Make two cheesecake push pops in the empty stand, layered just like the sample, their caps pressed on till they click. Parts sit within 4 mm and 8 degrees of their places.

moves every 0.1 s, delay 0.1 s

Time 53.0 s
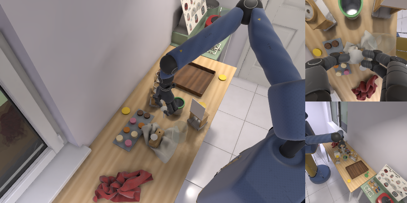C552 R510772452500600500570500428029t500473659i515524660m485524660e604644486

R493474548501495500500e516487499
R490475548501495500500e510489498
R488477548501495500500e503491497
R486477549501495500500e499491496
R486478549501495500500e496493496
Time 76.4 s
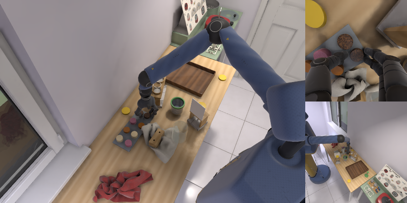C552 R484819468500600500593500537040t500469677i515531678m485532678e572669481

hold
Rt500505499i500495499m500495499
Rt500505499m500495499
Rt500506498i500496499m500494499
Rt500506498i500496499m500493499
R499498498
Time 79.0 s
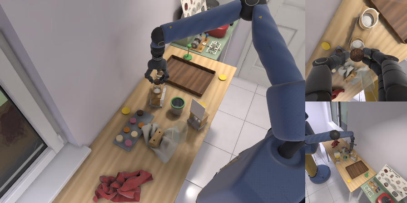C552 R501768497500600500599500511034t500471676i515527677m485529678e602640483

R499501498
R499500498
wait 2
R500499499
hold
R500500499
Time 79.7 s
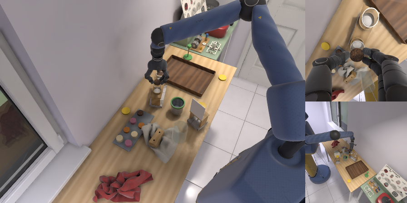C552 R501769497500600500599500511034t500471676i515527677m485529678e602640483

R500504502
R500508505
R500511506
R500512504e495509502
R500510501i500497500e495506501
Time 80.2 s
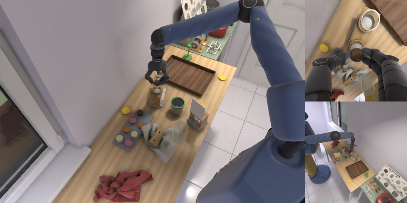C552 R501774500500600500599500511034t500471676i515527677m485529678e601643484

R500507499e496507502
R500503498
hold
hold
Rt500505499i500497499m500495499
Rt500502500i500499500m500498500
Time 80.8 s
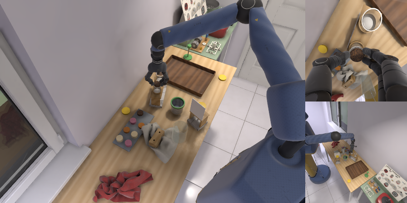C552 R501777500500600500599500511034t500472676i515527678m485529678e601644484

Rt500499500i500501500m500501500
Rt500498500i500503500m500502500
Rt500497500i500504500m500504500
Rt500497500i500504500
Rt500497500i500503500m500502500
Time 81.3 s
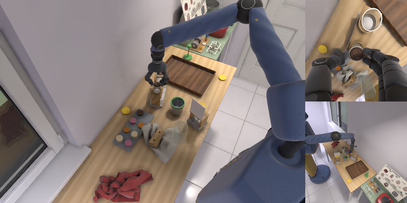C552 R501777500500600500599500511040t500469677i515530678m485532678e601644484

Ri500502500
hold
Rt500499500
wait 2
R499491498t500498500i500502500m500502500
R497484495
R490482485
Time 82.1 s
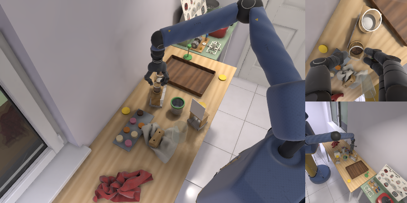C552 R500774500500600500599500511047t500465677i515534678m485534678e601642484

R481486473
R471496465
R466507463
R465518465e461515491
R467526469e461520491
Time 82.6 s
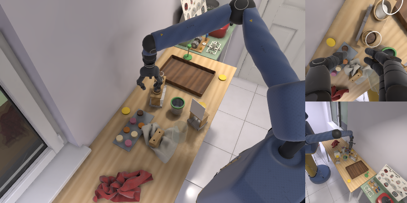C552 R486775484500600500599500511048t500464677i515534678m485535678e587644480

R472534474e463526493
R476540479
R482545484500500500500
R486547488
R491543493500500501500
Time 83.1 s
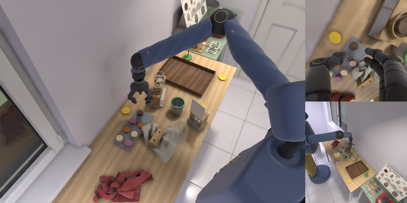C552 R474797474501600500599499511048t500464677i515534678m485535678e570659477

R495537495
R498527497
R499518498
R500510499
R500507498
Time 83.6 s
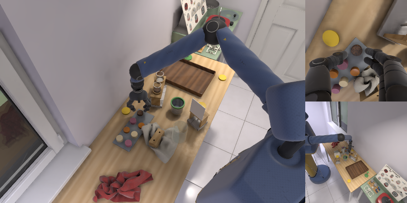C552 R472811473500600500599500511048t500464677i515534678m485535678e567669478

R500504498
R500502499
R500500499
hold
hold
hold
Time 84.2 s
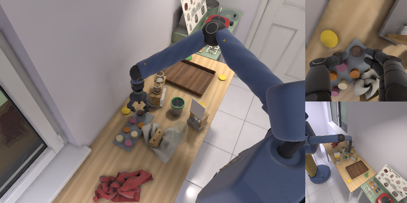C552 R472812473500600500599500511048t500464677i515534678m485535678e567670478

R499505499
R499512499
R499516499
R499513499e492510497
R500507499
R500501498
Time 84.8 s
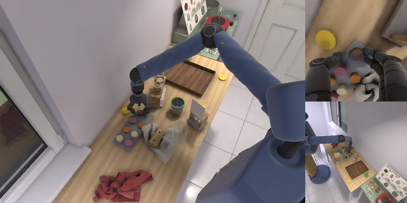C552 R472819474500600500599500511048t500464677i515534678m485535678e565673478

hold
hold
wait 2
Rt500504500i500496500m500495500
Rt500508500i500493500m500493500
Rt500504499i500497499m500497499
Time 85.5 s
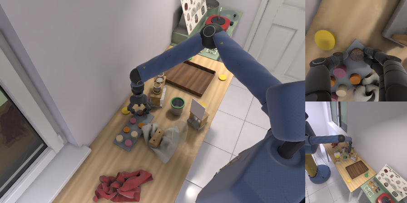C552 R472819474500600500599500511041t500467677i515531678m485531678e565674478

Rt500506498i500495499m500495499
Rt500508498i500493499m500493499
Rm500493499
Ri500495499
Ri500495499
hold
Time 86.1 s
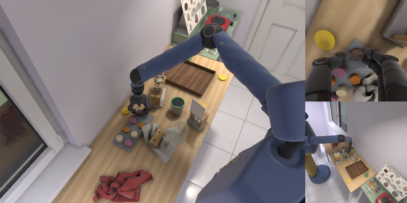C552 R472819474500600500599500511034t500472676i515527678m485528678e565674478

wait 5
R500498499
R500492499
R500484499
R500473499
R501463500
R503453503
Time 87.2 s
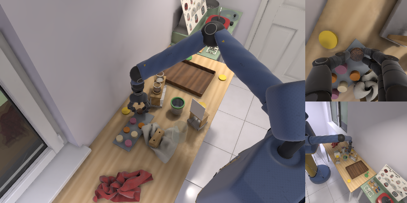C552 R472811474500600500599500511034t500472676i515527678m485528678e568667478

R506448507
R509447512
R512450515
R516453522e519471500
R519457527
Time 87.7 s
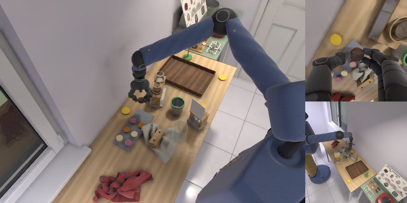C552 R477785480499600500599501511033t500472676i515527678m485528678e579650479

R522462531
R525468535
R528475539
R529481541
R530487542
